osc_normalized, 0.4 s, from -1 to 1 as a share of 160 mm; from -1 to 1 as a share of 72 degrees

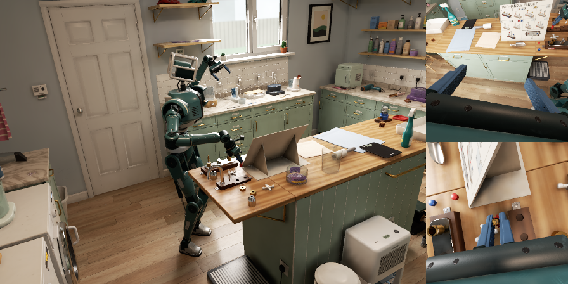R 503 -308 991, 36 34 -87, 69 -72 1, 10. L 205 431 1379, 73 -37 -57, -63 -69 -36, 110. Base. Camera 899 -1941 1811, -30 87 -38, 95 30 -6

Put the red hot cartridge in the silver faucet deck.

[-0.375, 0.434, 0.130, 0.002, 0.001, -0.001, 0.99, 0.000, 0.000, 0.000, 0.000, 0.000, 0.000, -1.00, 0.000, 0.000, 0.000]
